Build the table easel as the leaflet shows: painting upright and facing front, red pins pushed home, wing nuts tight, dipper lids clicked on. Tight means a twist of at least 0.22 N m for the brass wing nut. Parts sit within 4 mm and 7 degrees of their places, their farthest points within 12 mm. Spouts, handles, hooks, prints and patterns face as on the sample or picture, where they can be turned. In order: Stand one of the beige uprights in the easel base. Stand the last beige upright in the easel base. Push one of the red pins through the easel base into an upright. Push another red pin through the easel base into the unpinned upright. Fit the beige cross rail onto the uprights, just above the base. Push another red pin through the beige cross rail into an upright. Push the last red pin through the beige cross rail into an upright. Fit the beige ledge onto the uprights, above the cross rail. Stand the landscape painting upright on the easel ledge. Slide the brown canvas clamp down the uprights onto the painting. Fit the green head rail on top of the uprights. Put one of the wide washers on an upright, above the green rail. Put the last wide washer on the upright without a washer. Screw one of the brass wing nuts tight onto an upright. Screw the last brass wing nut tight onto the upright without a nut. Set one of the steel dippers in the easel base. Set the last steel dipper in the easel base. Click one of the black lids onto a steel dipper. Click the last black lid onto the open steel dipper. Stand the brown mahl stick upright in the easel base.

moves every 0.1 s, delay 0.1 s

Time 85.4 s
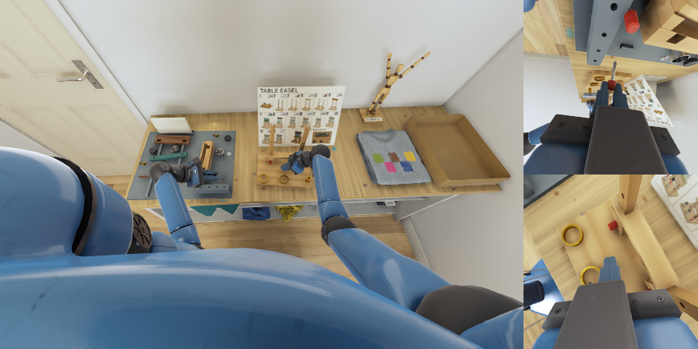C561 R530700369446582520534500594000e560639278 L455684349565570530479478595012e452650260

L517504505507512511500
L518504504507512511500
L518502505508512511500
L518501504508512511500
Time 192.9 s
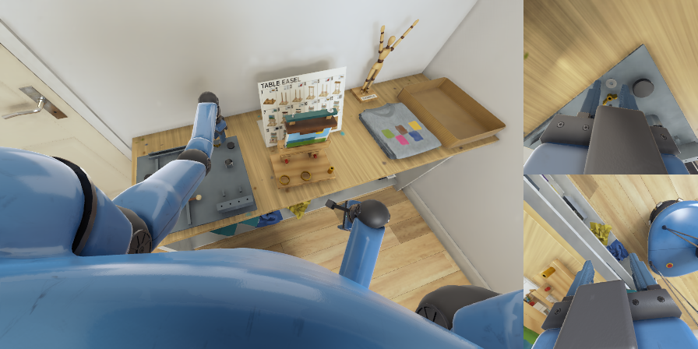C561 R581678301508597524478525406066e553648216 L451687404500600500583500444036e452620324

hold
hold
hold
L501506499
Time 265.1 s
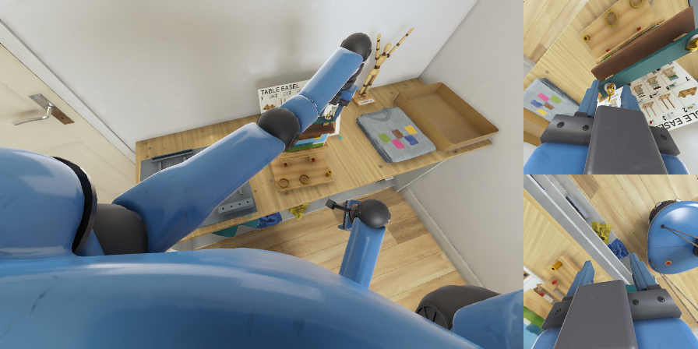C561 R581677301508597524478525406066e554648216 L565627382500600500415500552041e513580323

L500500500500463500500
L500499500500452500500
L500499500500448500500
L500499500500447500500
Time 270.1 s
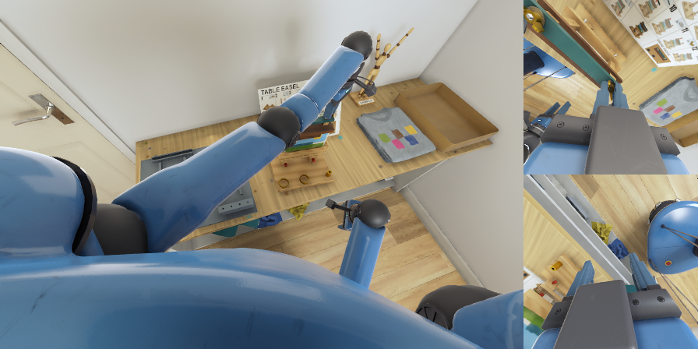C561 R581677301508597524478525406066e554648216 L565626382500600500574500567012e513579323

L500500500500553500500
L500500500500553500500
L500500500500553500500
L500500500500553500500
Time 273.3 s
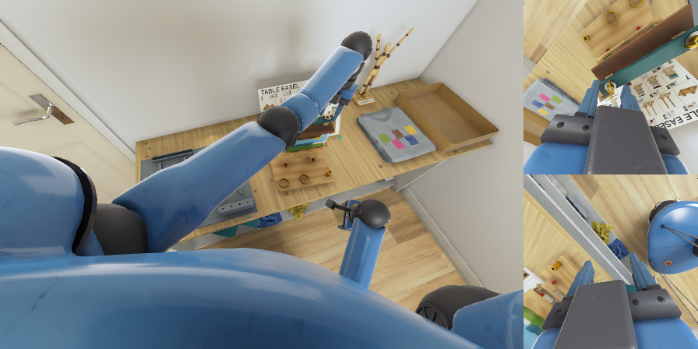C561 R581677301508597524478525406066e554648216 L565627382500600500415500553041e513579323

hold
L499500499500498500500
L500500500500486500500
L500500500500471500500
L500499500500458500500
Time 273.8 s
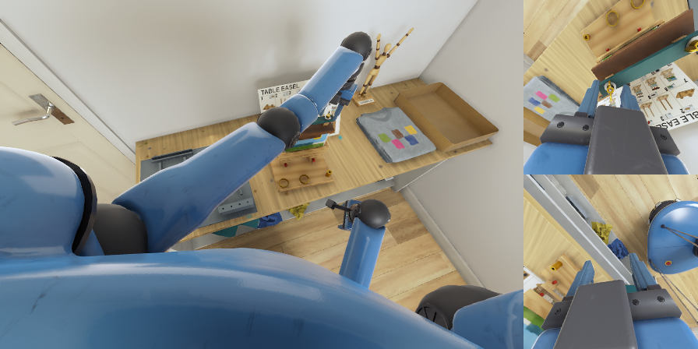C561 R581677301508597524478525406066e554648216 L565627382500600500411500545041e513579323

L500500500500450500500
L500499500500446500500
L500499499500445500500
L500500499500445500500
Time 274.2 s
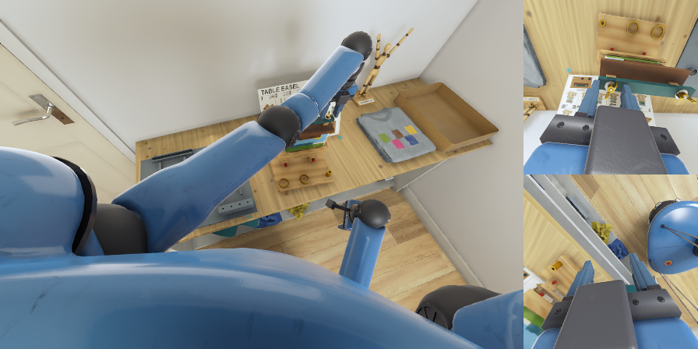C561 R581677301508597524478525406066e554648216 L565626382500600500403500475041e513579323

L500500500500445500500
L499500500500445500500
L499499500500445500500
L500500500500446500500
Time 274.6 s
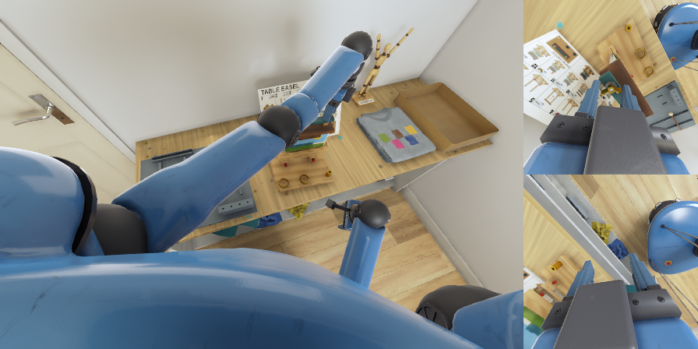C561 R581677301508597524478525406066e554648216 L565626382500600500454500411041e513579323

L500499500500446500500
L500500499500445500500
L500500499500445500500
L500500500500446500500
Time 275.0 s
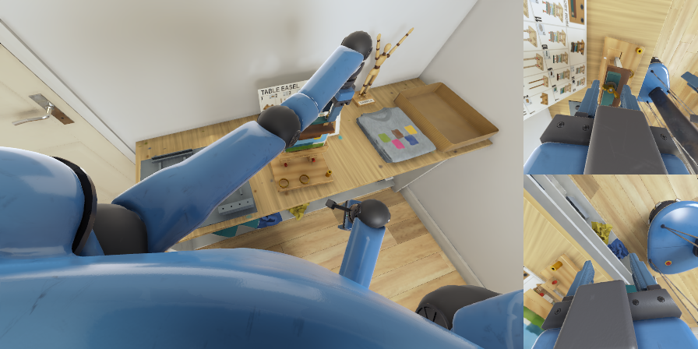C561 R581677301508597524478525406066e554648216 L565626382500600500534500406041e513579323

L500499500500446500500
L500499500500445500500
L500500500500445500500
L500500500500445500500
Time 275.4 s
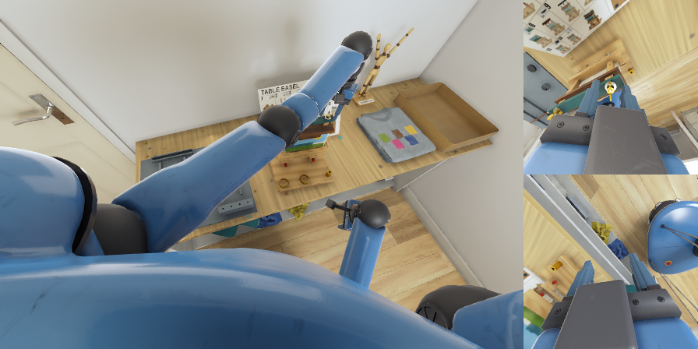C561 R581677301508597524478525406066e554648216 L565626382500600500588500453041e513578323

L499500500501445500500
L499500500501445500500
L500500499500445499500
L500499500500446499500
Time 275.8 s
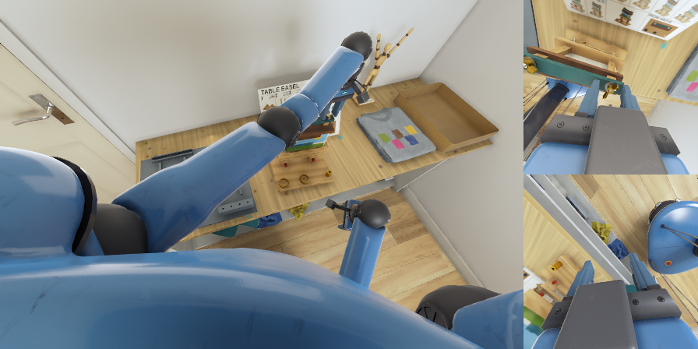C561 R581677301508597524478525406066e554648216 L565627382500600500590500543041e513579323

L500500500500446500500
L500499500500445500500
L500499500500445500500
L500500500500445500500
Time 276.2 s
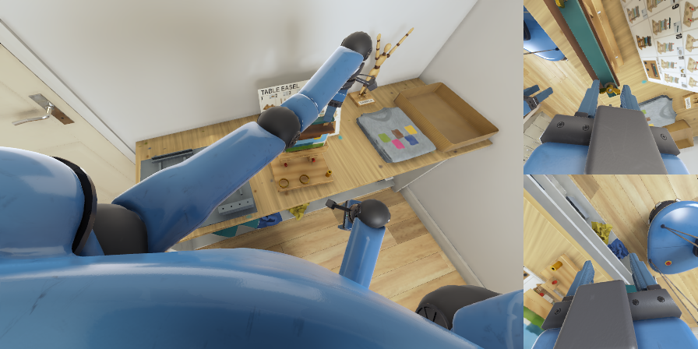C561 R581677301508597524478525406066e554648216 L565627382500600500539500592041e513579323

L500500500500446499500
L500500500500454499500
L500500500500464500500
L500499499500480500500
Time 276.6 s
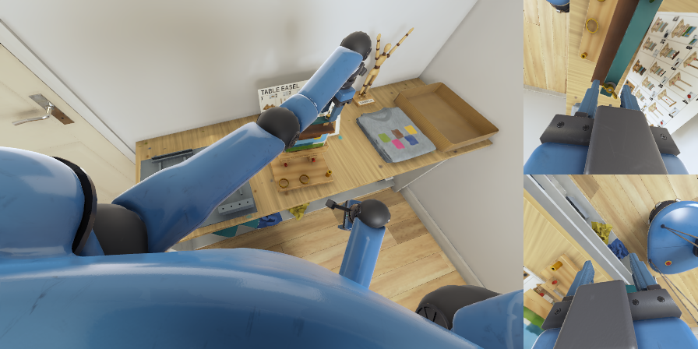C561 R581677301508597524478525406066e554648216 L565627382501600500453500588041e513579323

L500499499
L500500500500499500500
L500500500500500500460
hold
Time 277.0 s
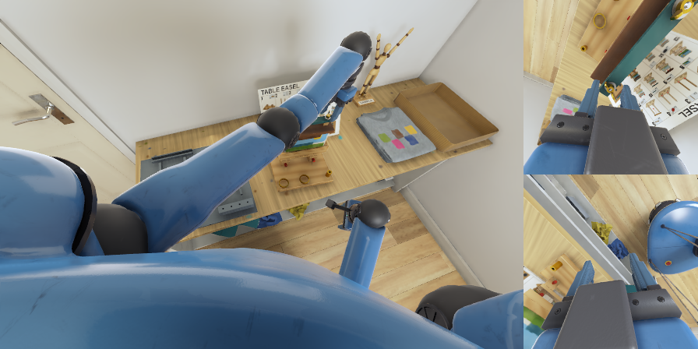C561 R581677301508597524478525406066e554648216 L565627382501600500438500578041e513579323

hold
hold
hold
hold
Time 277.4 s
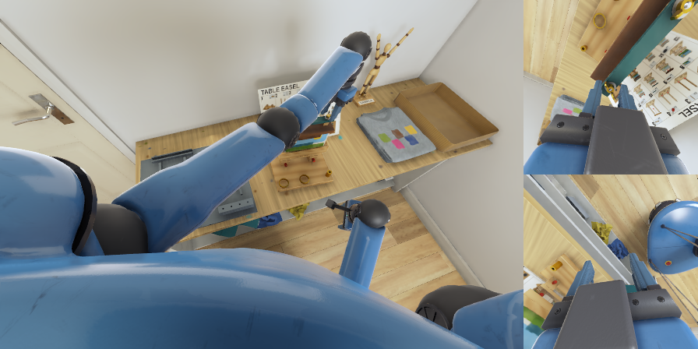C561 R581677301508597524478525406066e554648216 L565627382501600500438500578025e513580323

hold
hold
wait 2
L500499500500514500500
L500499500500530501500
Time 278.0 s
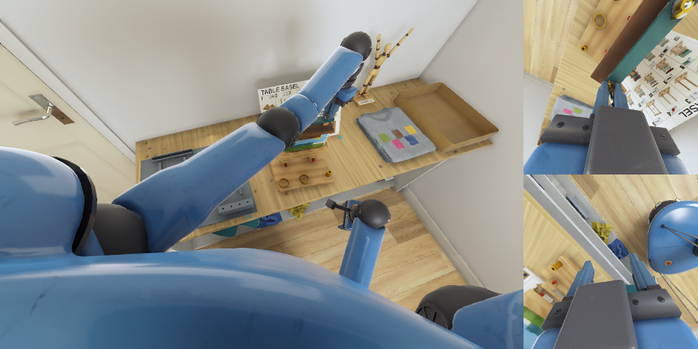C561 R581677301508597524478525406066e554648216 L565627382501600500438500578012e513580323

L499499500500543500500
L499499500500551500500
L500499500500554500500
L500499500501554500500
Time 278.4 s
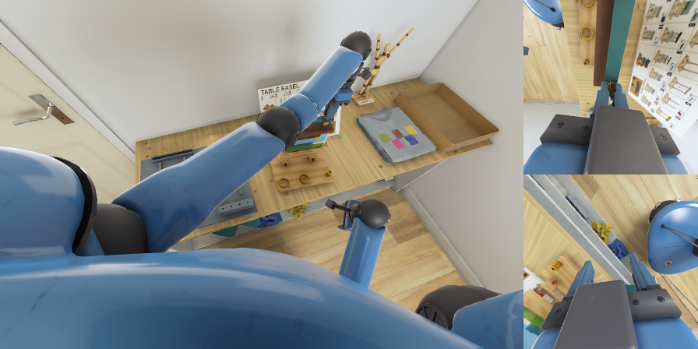C561 R581677301508597524478525406066e553648216 L565627382500600500483500599012e513579323

L500499499501554500500
L500499500500555500500
L500499500500555500500
L500499500500555500500
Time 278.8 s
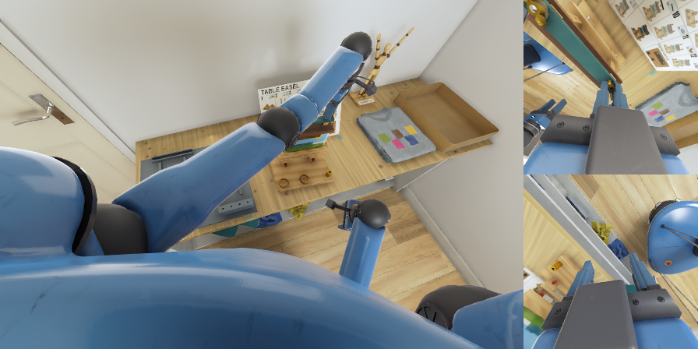C561 R581677301508597524478525406066e554648216 L565627382500600500569500572012e513579323

L500499500500555500500
L500499500500555500500
L501499500500555500500
L501499499500555500500
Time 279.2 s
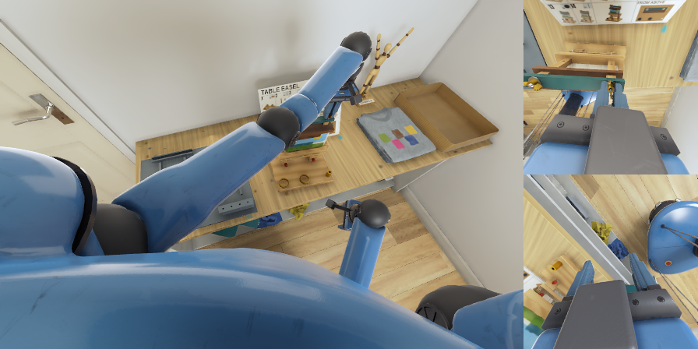C561 R581677301508597524478525406066e554648216 L565627382500600500600500497012e513579323

L501499499500555500500
L501499499500555500500
L501499499500555500500
L501499499500555500500
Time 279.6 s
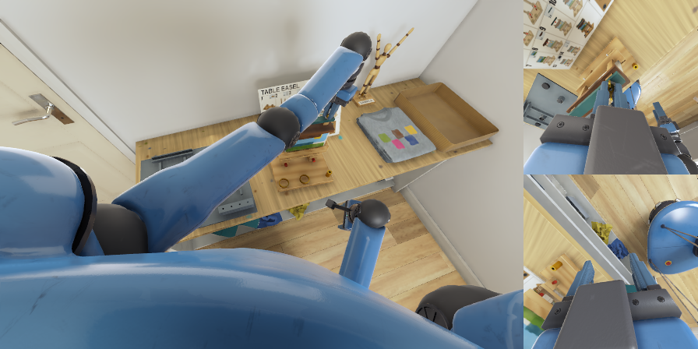C561 R581677301508597524478525406066e554648216 L565627382500600500573500431012e513580323

L501499499500555500500
L501499499500555500500
L501499499500555500500
L501499499500555500500
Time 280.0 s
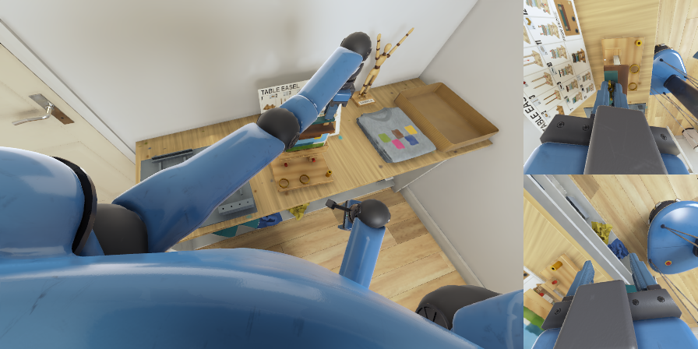C561 R581677301508597524478525406066e554648216 L565627382500600500498501400012e513580323

L501499499500555501500
L501499499500555501500
L501499499500555500500
L500499499500555500500
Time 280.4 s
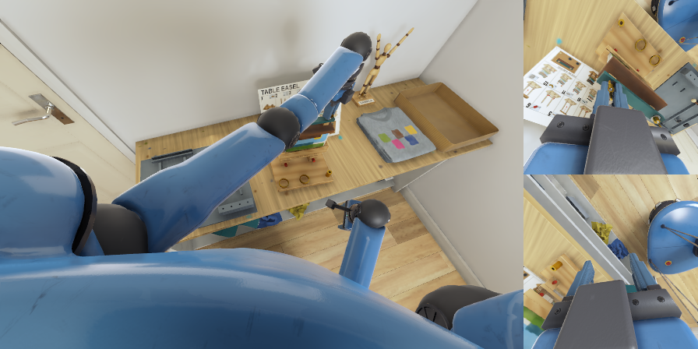C561 R581677301508597524478525406066e554648216 L565627382500600501424500434012e513580323

L500499499500555500500
L500499499500553500500
L500499499500546500500
L500499499500536500500
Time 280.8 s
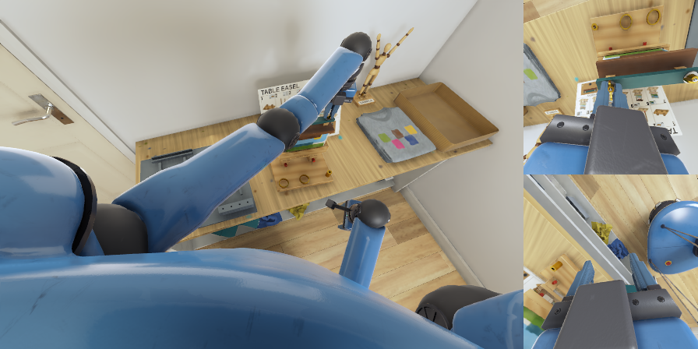C561 R581677301508597524478525406066e553648216 L565627382500600501401500512012e513580323

L500499500500520500500
L500499500499507500500
hold
L500499499500500500500
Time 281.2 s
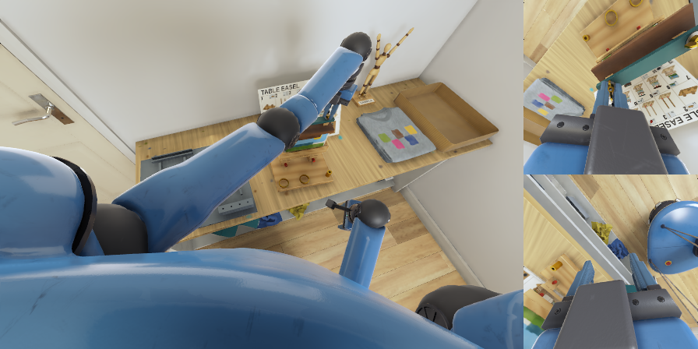C561 R581677301508597524478525406066e554648216 L565627382500600500415500553012e513579323

hold
hold
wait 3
L500498499
hold
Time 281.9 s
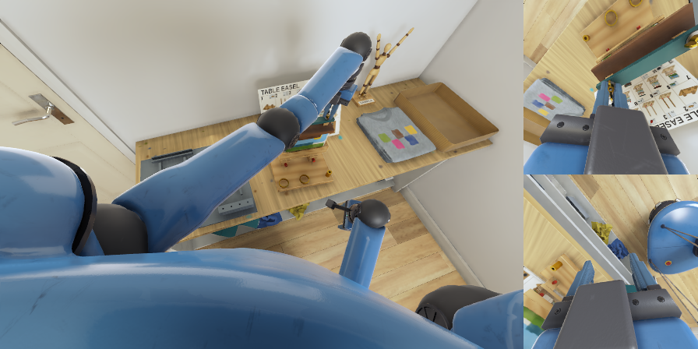C561 R581677301508597524478525406066e554648216 L565627382500600500415500553012e513580323

hold
L500498499500500500529
hold
hold
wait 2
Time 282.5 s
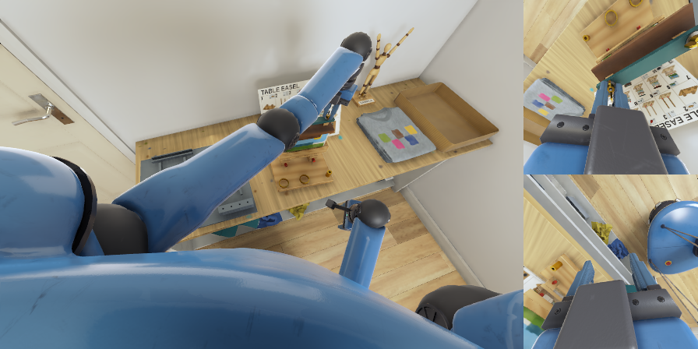C561 R581677301508597524478525406066e554648216 L565627382500600501415500553021e513580323

hold
L500500501500492500500
L500500500500478500500
L499500500500464500500
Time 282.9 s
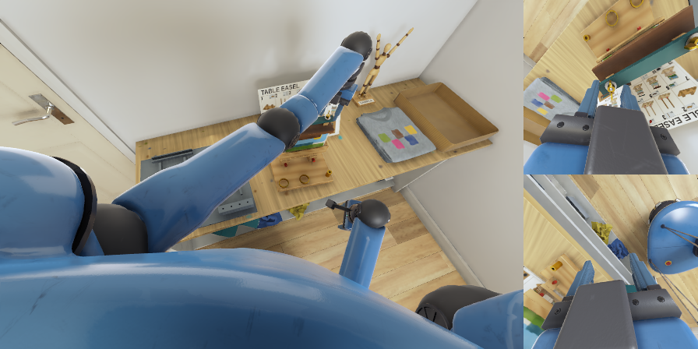C561 R581677301508597524478525406066e554648216 L566626382500600501413500549041e513580323

L499500500500454500500
L500500500500448500500
L500500500500445500500
L500500499500445500500
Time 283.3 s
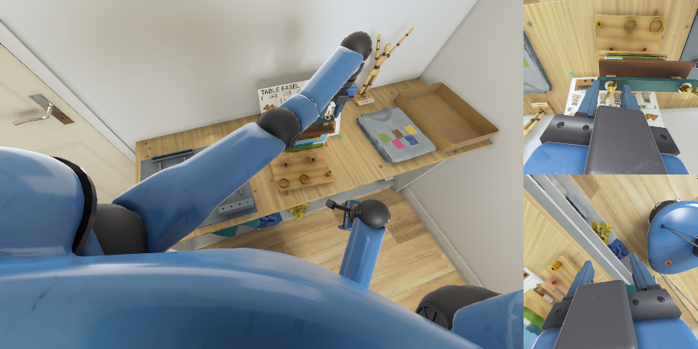C561 R581677301508597524478525406066e554648216 L565626382500600501401500485041e513579323

L500499500500445499500
L500499500500446499500
L499500500499446500500
L500500499499445500500
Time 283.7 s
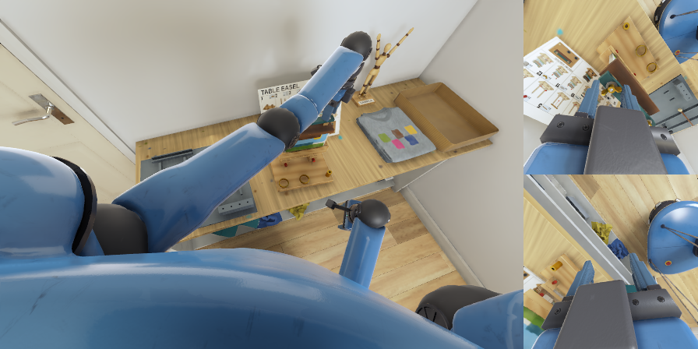C561 R581677301508597524478525406066e553648216 L565626382500600501444501417041e513580323

L500499500500445500500
L500500500500445500500
L500500500500445500500
L500499500500445500500
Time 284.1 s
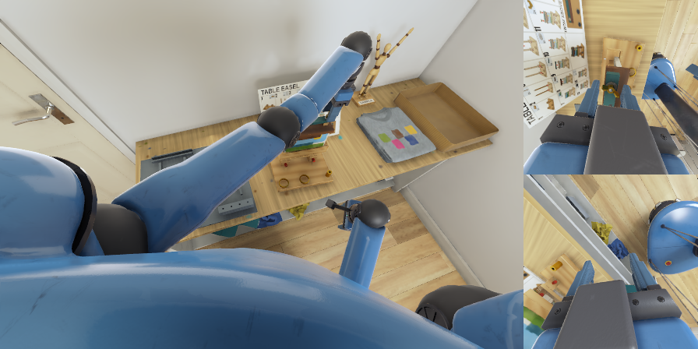C561 R581677301508597524478525406066e554648216 L565627382500600500524500403041e513579323

L500499499500446500500
L500500499500445500500
L500500500500445500500
L500499500500445500500
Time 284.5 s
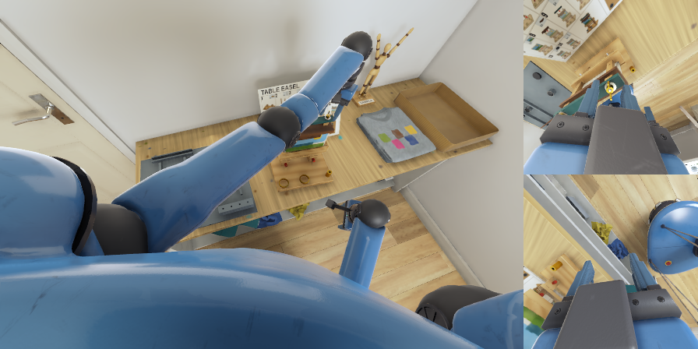C561 R581677301508597524478525406066e554648216 L565626382500600500583500444041e513579323

L500500500500445499500
L499500500500446499500
L499500500500446500500
L500499500500445500500
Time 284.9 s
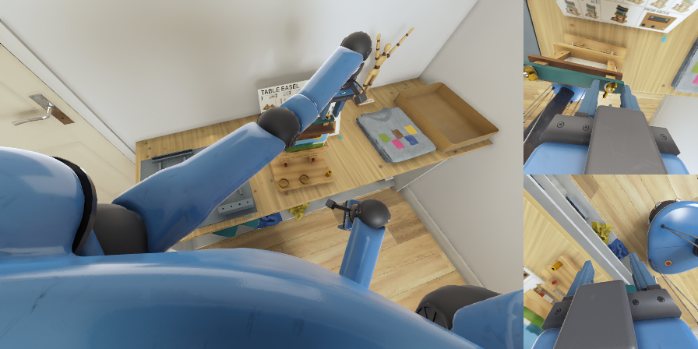C561 R581677301508597524478525406066e553648216 L565627382500600500594500533041e513580323

L500499500500445500500
L500500500500445500500
L500500500500445500500
L500500499500446500500
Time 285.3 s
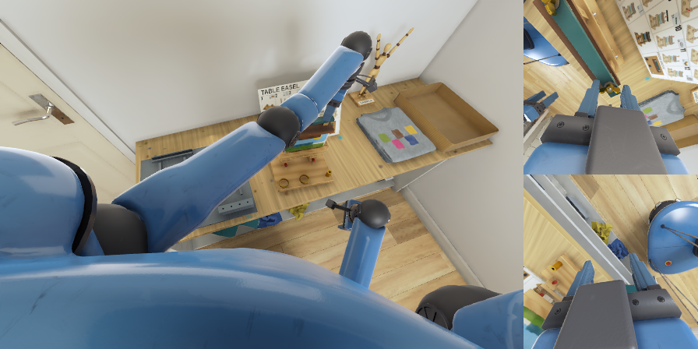C561 R581677301508597524478525406066e554648216 L565626382500600500548500588041e513579323

L500499499500446500500
L500500500500450500500
L500500500500458500500
L500500500500472500500
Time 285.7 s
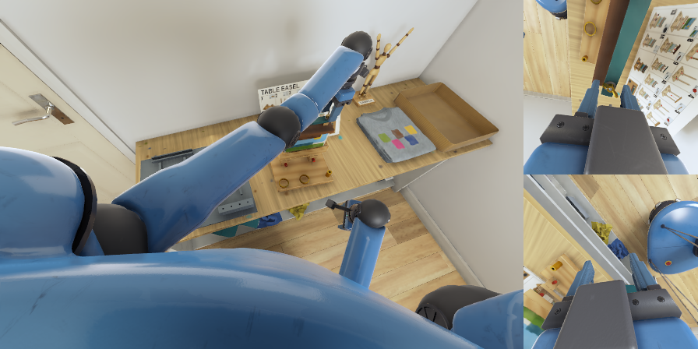C561 R581677301508597524478525406066e554648216 L565626382500600500468500595041e513579323

L500499500500488500500
L500499500501497500500
hold
L500500499500500500460
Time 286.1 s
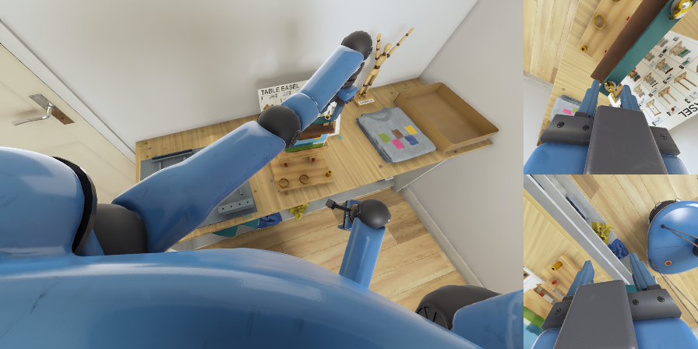C561 R581677301508597524478525406066e554648216 L565626382500600500438500578041e513579323

hold
hold
hold
L500500500
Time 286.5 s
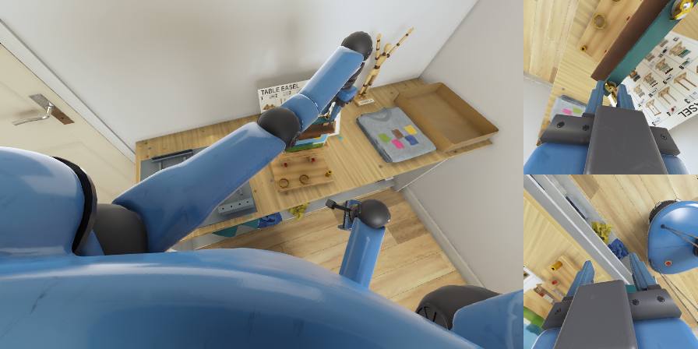C561 R581677301508597524478525406066e554648216 L565626382500600500438500578020e513579323

hold
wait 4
L499501500
hold
hold
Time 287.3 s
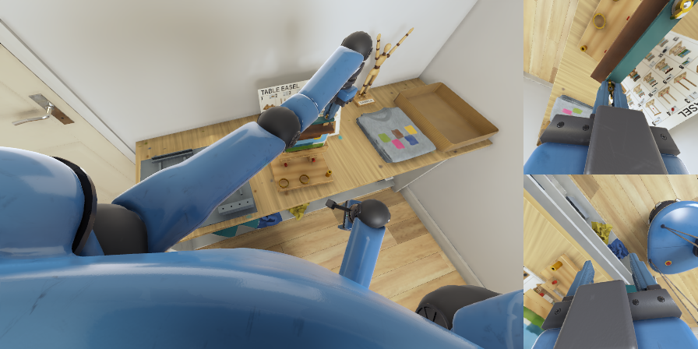C561 R581677301508597524478525406066e554648216 L565626382500600500438500578012e513579323

L500501500500514500500
L500501500500530500500
L500501500500543500500
L499501500500551500500
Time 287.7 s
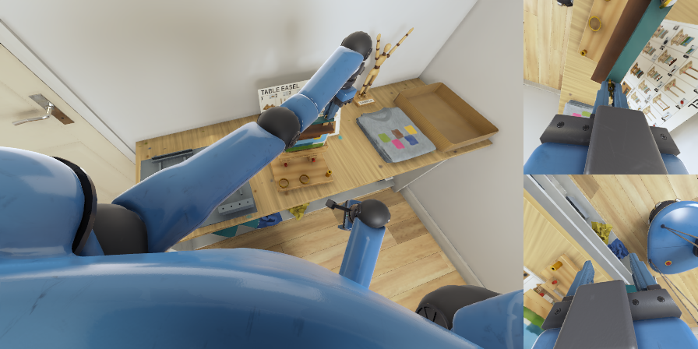C561 R581677301508597524478525406066e554648216 L565626382500600500456500590012e513579323

L499501500500555500500
L500501501500555500500
L500501501500555500500
L500501500500556500500
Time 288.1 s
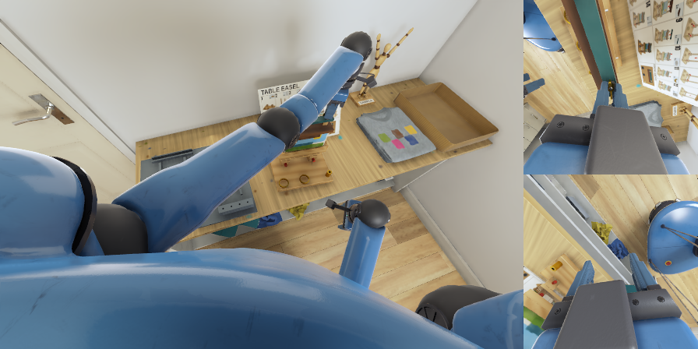C561 R581677301508597524478525406066e554648216 L565626382500600500533500594012e513579323

L500501500500555500500
L500501500500555500500
L500501500500555500500
L500501500500555500500
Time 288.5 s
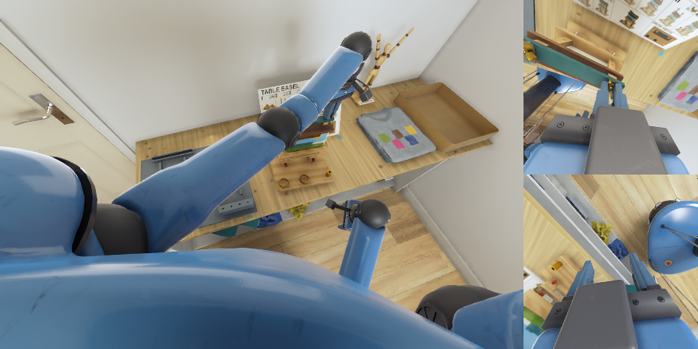C561 R581677301508597524478525406066e554648216 L565627382500600501592500538012e513580323

L500501500500555500500
L500501500500555500500
L500501500500555500500
L501501500500555501500
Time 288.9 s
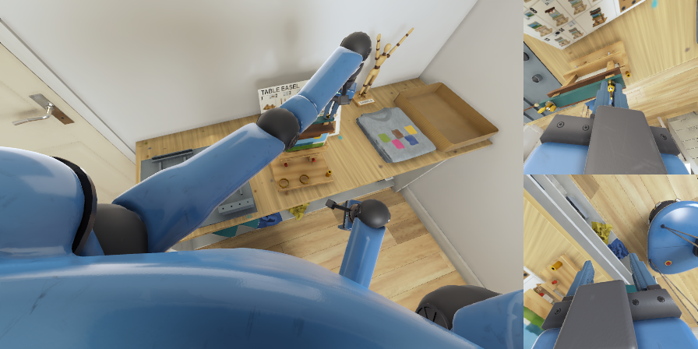C561 R581677301508597524478525406066e554648216 L565627382501600501590500457012e513580323

L501501500500555501500
L501501500500555501500
L501501500500555500500
L501501500500555500500
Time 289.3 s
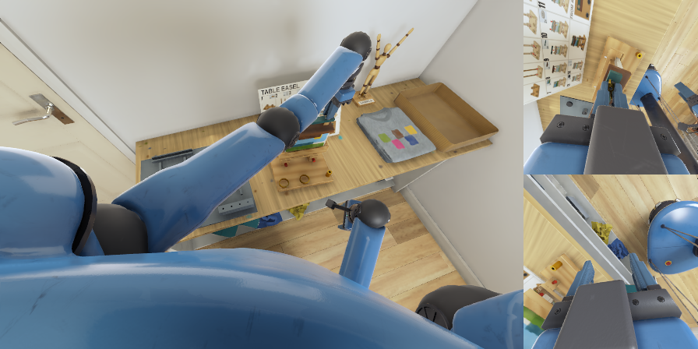C561 R581677301508597524478525406066e554648216 L565627382500600500529500404012e513579323

L501501500500555500500
L501501500500555500500
L501501499500555500500
L501501499500555500500
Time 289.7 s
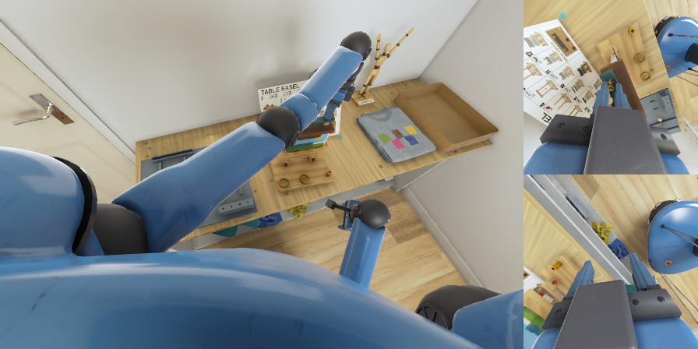C561 R581677301508597524478525406066e554648216 L565627383500600500448500415012e513579323

L501501499500555500500
L500501499500555500500
L500501499500555500500
L500501499500553500500
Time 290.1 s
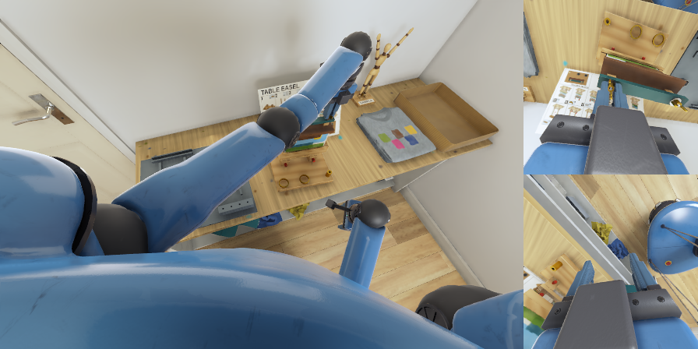C561 R581677301508597524478525406066e554648216 L565627382500600501402500481012e513580323

L500501500500546500500
L500501500500536500500
L500501500500520500500
L500501500500507500500
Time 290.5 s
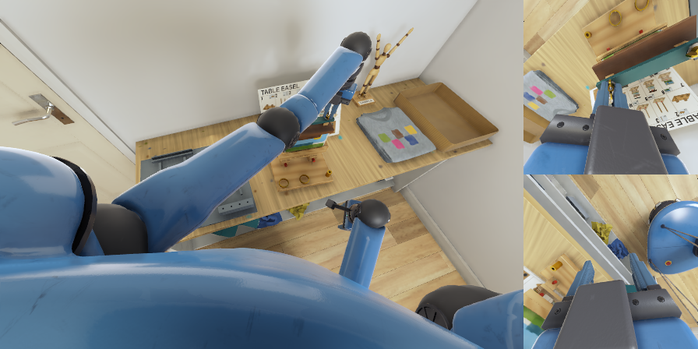C561 R581677301508597524478525406066e554648216 L565627382500600501410500543012e513580323

hold
hold
L500501500500499500529
hold
hold
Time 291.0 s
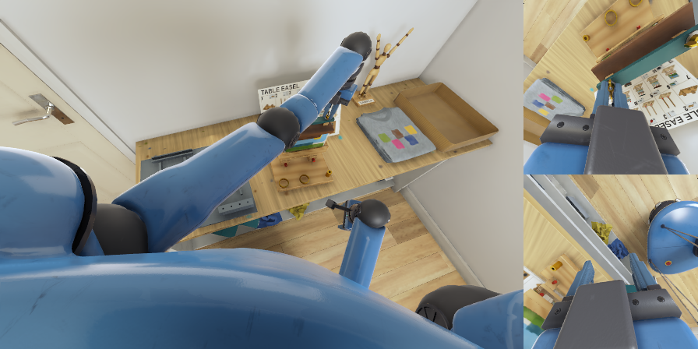C561 R581677301508597524478525406066e554648216 L565627382500600501415500553012e513580323

hold
hold
L500499500500500500500
L500499499500498500500
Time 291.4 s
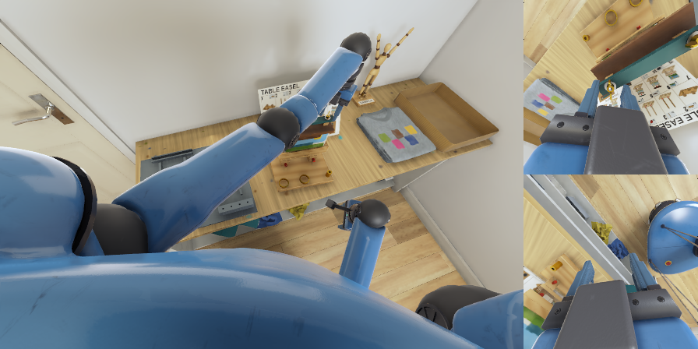C561 R581677301508597524478525406066e554648216 L565627382500600500415500553041e513580323

L500499499500486500500
L500500500500471500500
L500500500500458500500
L500500500500449500500
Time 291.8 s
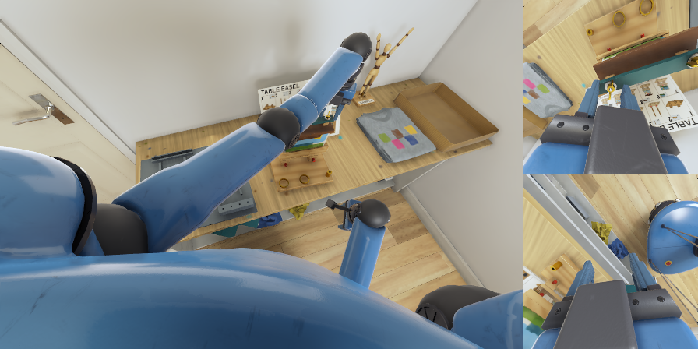C561 R581677301508597524478525406066e554648216 L565627382500600500406500533041e513580323

L500499500500446500500
L499499500500445500500
L499499500500445500500
L500500500500446500500
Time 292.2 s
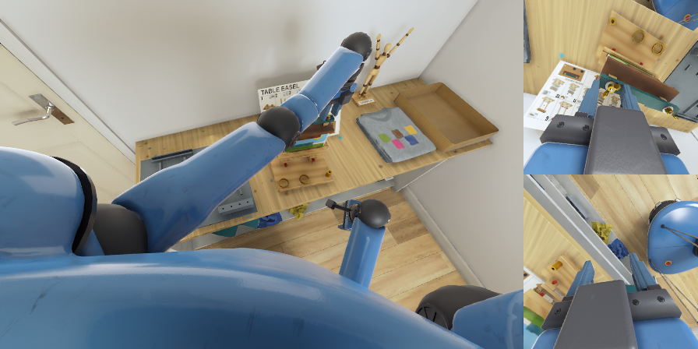C561 R581677301508597524478525406066e554648216 L565627382500600500411500455041e513579323

L500500500500446499500
L500500499500445499500
L500500500500445500500
L500499500500445500500
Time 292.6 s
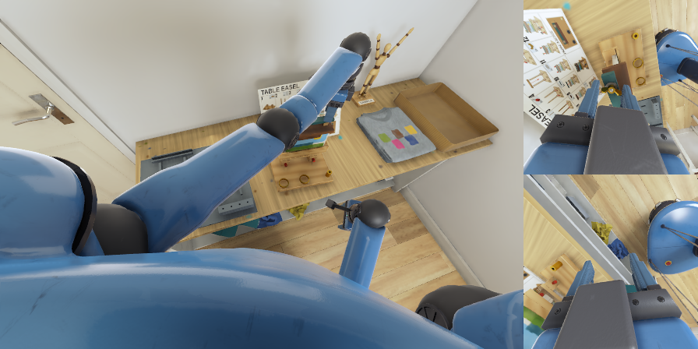C561 R581677301508597524478525406066e553648216 L565627382500600500473501404041e512580323

L500499500500445500500
L500500499500446500500
L500500499500445500500
L500500500500445499500
